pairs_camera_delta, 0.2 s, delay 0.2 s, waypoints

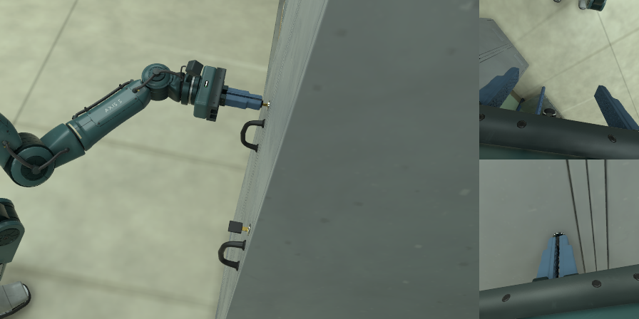R 33 -120 1167, 98 20 2, -14 79 -60, 4. L -407 -403 1087, -13 58 80, -59 -70 41, 110. Camera 1877, 13 -58 -80

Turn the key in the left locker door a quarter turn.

R: position x=+0 y=+0 z=+0 rotation rx=-0.1 ry=+0.0 rz=+0.0 grip=+13 | L: position x=+0 y=+0 z=+0
